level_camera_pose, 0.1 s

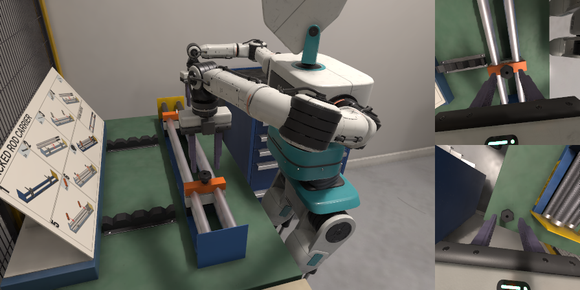R -105 601 1418, 0 100 0, -86 0 -51, 54. L -25 482 692, 0 100 0, 97 0 25, 54. Base. Camera 670, 1 51 86, 100 -2 0
R474650604500600500414500449054 L494621423500600500597500525054 B500500500

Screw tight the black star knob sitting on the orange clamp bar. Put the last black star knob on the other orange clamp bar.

R474652604 L494622423500600500597500526054
